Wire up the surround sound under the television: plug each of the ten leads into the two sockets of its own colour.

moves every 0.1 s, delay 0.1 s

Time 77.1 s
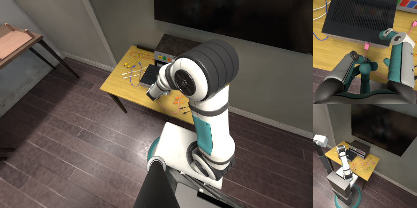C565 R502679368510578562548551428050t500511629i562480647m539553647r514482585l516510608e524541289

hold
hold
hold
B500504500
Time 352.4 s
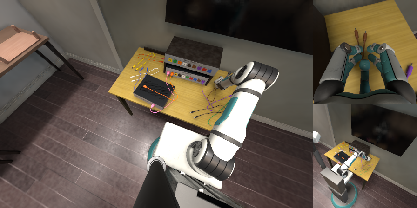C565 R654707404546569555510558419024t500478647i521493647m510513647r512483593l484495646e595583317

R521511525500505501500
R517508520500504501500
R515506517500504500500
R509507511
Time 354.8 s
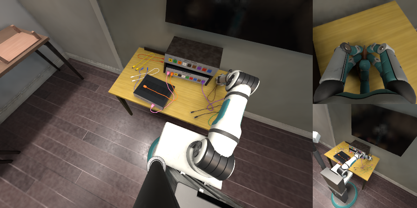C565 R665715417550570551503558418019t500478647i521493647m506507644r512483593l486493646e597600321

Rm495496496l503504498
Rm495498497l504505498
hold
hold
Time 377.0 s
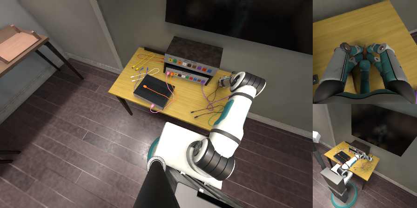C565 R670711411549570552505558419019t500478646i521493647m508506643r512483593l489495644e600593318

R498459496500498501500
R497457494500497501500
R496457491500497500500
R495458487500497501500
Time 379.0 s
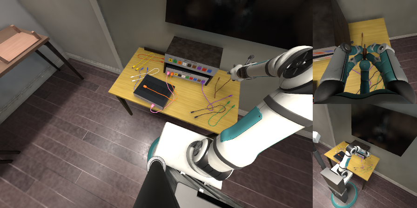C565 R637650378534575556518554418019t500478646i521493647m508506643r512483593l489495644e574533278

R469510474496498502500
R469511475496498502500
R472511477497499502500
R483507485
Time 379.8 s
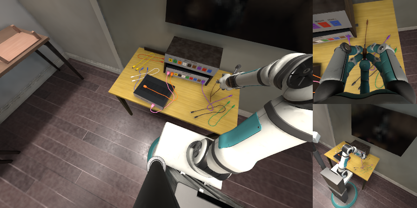C565 R620655365530580552519549415019t500478646i521493647m508506643r512483593l489495644e568530272

hold
hold
hold
hold
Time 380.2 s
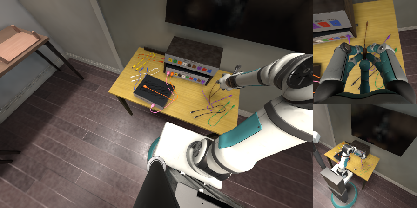C565 R621655365529580552519549415019t500478646i521493647m508506643r512483593l489495644e569530273

R487504489499500501500
R473509479497499501500
R468511475497498502500
R469513476496498502500
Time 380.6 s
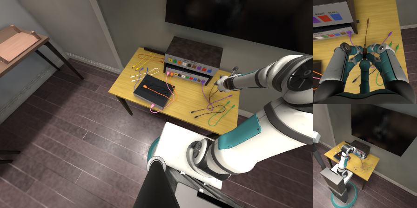C565 R613658360528582550520547414019t500478646i521493647m508506643r512483593l489495644e565528269

R470516477496497502500
R471517479496497501500
R475523485496498499500
R481529494496499497500
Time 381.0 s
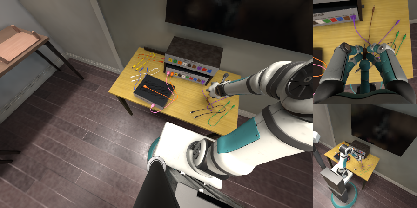C565 R600665351525585546522542412019t500478646i521493647m508506643r512483593l489495644e563528270

R494533509497499495500
R506533522498500493500
R511531531501499492500
R511528535504498493500
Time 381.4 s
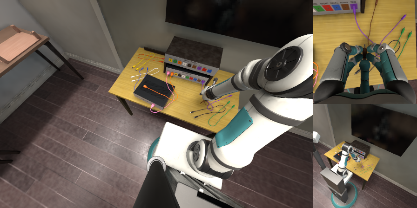C565 R599680356532584543526536410019t500478646i521493647m508506643r512483593l489495644e566537289

R508524539507497496500
R505522541510496498500
R500520541511495501500
R496519542511494503500
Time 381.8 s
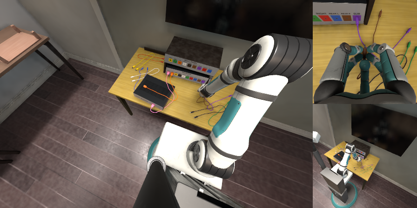C565 R601691374534577553533544416019t500478646i521493647m508506643r512483593l489495644e570550305

R494520541511493504500
R494521538509493505500
R498520530506495504500
R502517522504498502500
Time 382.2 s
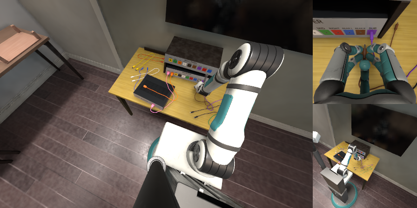C565 R598700392524571566537556426019t500478646i521493647m508506643r512483593l489495644e573562315

R503509511
R501502503
hold
hold
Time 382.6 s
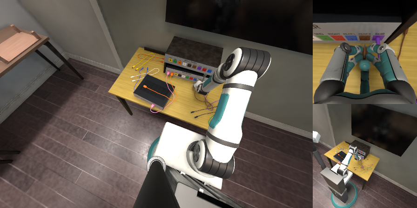C565 R599704396523570568537558427019t500478646i521493647m508506643r512483593l489495644e574566317

hold
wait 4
R501498499
hold
hold
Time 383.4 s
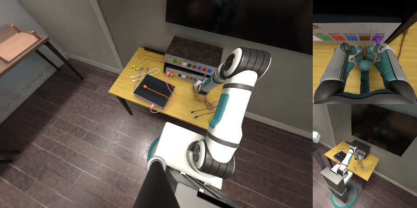C565 R599704397523570568537558428019t500478646i521493647m508506643r512483593l489495644e574566317

R501499499
hold
R501499500
R503501506498499501500
R505502511496498501500
R505501510497498501500
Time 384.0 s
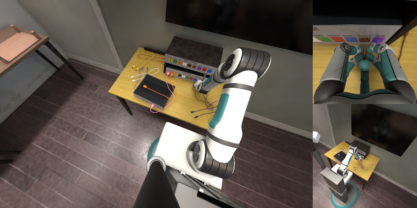C565 R600705399522572566538556426019t500478646i521493647m508506643r512483593l489495644e575567318

R503499506
R502499504
R502499504
hold
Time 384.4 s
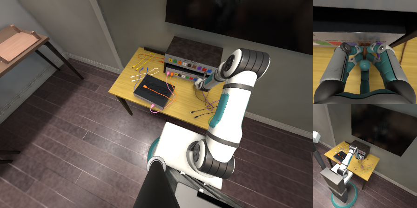C565 R601705402521573565538556426019t500478646i521493647m508506643r512483593l489495644e575568318

hold
hold
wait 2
R502499503
R503499506
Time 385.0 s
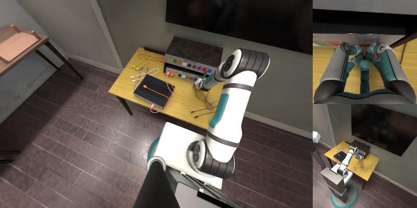C565 R601705402521573565538556426019t500478646i521493647m507506643r512483593l489495644e575568318

R503498507
R503497508
R503498506
hold
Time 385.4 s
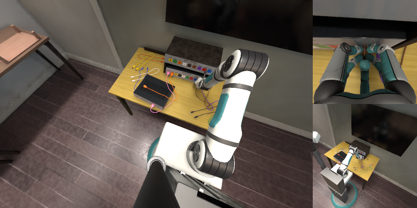C565 R602705404521573565538555426019t500478646i520494646m506508643r512483593l487497644e576568319

R502499503i503497501
R501499501
Ri505495502
hold
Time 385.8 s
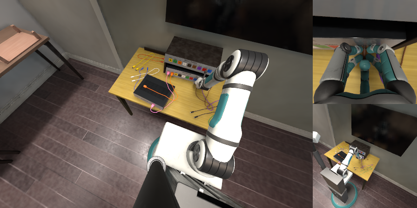C565 R602705404521573565538556426019t500478646i521493646m506508643r512483593l488497644e576568319

Ri505496502
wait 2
Ri501500500m505506500l492498500
Ri501500501
Rm505507500l492497500
Ri503498502m505507499l494497499
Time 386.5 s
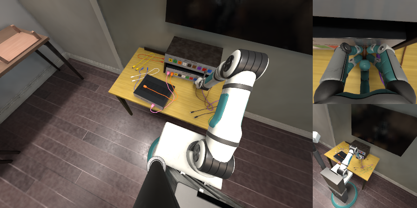C565 R602705404521573566538556426021t500479646i520495646m509510642r512483593l483495643e576568319

Ri504496502l499499499
Ri505494503m505508500l501500500
hold
hold
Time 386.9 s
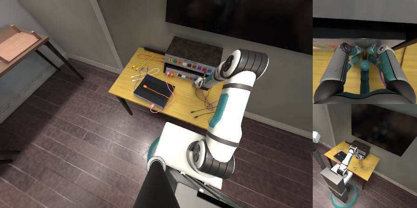C565 R602705404521573565538556426023t500479646i520495646m510512639r512483593l480494643e576568319

Rt500498501i502497500m499499503l502501500
Ri503495500m496495501
Rt500499500i503494500m495494500
Ri505493501m495495500
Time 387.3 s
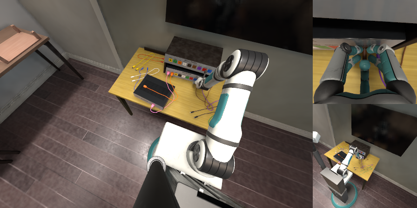C565 R602705404521573565538556426021t500479646i520494645m508510640r512483593l482494643e576568319

Ri506493502m500501502
R500499500t500500499i508493504m503505503
R498500493502501499500t500499500m504505502
R496500486504502498500i507495504
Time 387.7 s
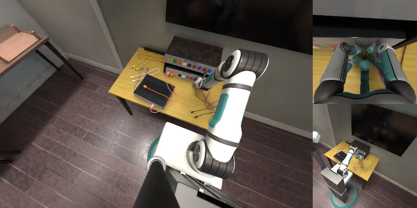C565 R601705403522572566538557427022t500478646i523490647m509511642r512483593l482494643e575568319

R497501488503501499500t500499501i505499503m502503500
R499500494t500500501i497504500m501502503l501500502
Ri495505498m499500503l502501502
Ri494504497m498498502l503501502
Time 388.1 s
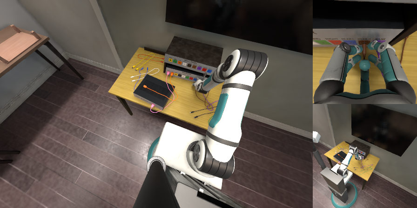C565 R600705400523570568537558428025t500477647i525491649m511513644r512483593l483495645e575568319

Rm499500502l502500502
R500499499l501500501
Rm500501502
hold
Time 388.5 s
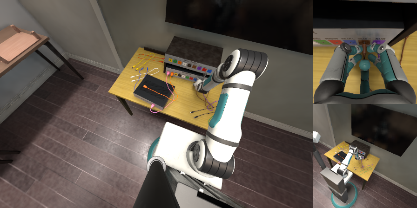C565 R600705400523570568537558428024t500478647i522492647m510513646r512483593l484495646e575568319

hold
hold
hold
hold
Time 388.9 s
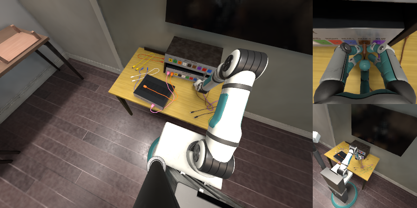C565 R600705400523570568537558428024t500478647i522493647m510513647r512483593l484495646e575568319

Rm493491497l510503497
Rm491488492l514505493
Rm491487491l514505492
Rm491487489l515505490
Rm490488489l515506489
